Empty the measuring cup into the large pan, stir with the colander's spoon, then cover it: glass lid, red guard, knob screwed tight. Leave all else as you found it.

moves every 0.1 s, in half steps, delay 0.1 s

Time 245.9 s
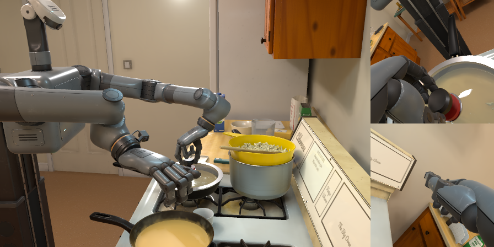C516 R492584399532591472568458440000t566595579i527581604m506585610r484579605e379527396 L500614524500600500598500522027t516476624i526428625m506437624r486457556e463560587

Lt503485497i499511498m500501500
Lt503487497m500499500
Li499510498
Lt502488497
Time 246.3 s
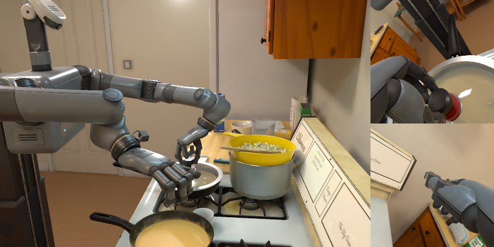C516 R492584399532591472568458440000t566595579i527581604m506585610r484579605e379527396 L500614524500600500598500522028t517476624i526428625m506436624r486457556e463560587

Li499511498
Lt502486497i499513497m500501500
Lt503484496m500502500
Lt503483496i499514497
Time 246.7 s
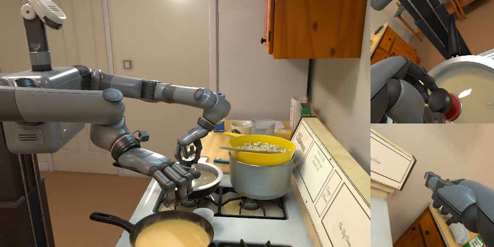C516 R492584399532591472568458440000t566595579i527581604m506585610r484579605e379527396 L500614524500600500598500522028t516476624i526428625m506436624r486457556e463560587

hold
Li499512497
Lt503484497i499512498
hold
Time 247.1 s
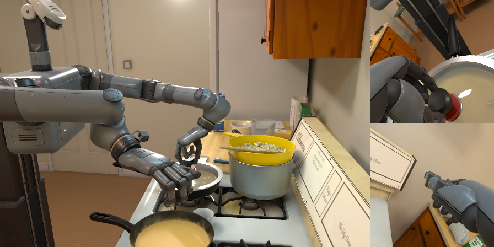C516 R492584399532591472568458440000t566595579i527581604m506585610r484579605e379527396 L500614524500600500598500522027t516476624i526428625m506436624r486457556e463560587

hold
Lt503486497i499511498m500501500
Lt503487497m500499500
Lt502489497i499510498
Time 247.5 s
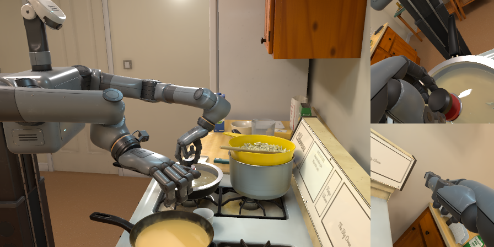C516 R492584399532591472568458440000t566595579i527581604m506585610r484579605e379527396 L500614524500600500598500522028t517476624i526428625m506436624r486457556e463560587

Lt502490498i499509498
Lt502489498
Lt502486497i499512497m500503498
Lt503484496i499513497m500504498
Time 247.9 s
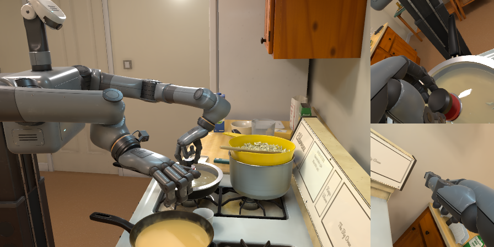C516 R492584399532591472568458440000t566595579i527581604m506585610r484579605e379527396 L500614524500600500598500522028t516476624i526428625m506435624r486457556e463560587

Lt503482496i499514497m500505498
Lt503481495i499514497
Lt503480495
Lt503481495m500503499
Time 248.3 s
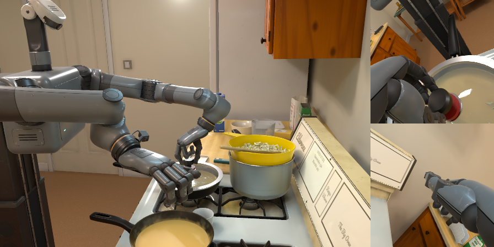C516 R492584399532591472568458440000t566595579i527581604m506585610r484579605e379527396 L500614524500600500598500522027t516476624i526428624m506437623r486457556e463560587

hold
hold
hold
hold
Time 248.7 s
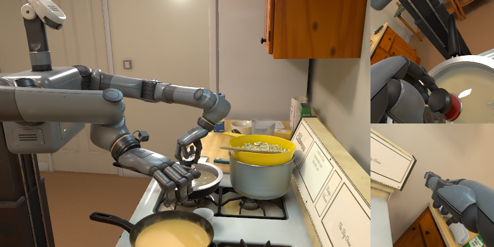C516 R492584399532591472568458440000t566595579i527581604m506585610r484579605e379527396 L500614524500600500598500522027t516476624i526428624m506437623r486457556e463560587

Lt503483496i499513497m500502499
L498504501t501492499i499506499m500501500
L498498501t500501500i500500501m500499500
L500496500i500499500
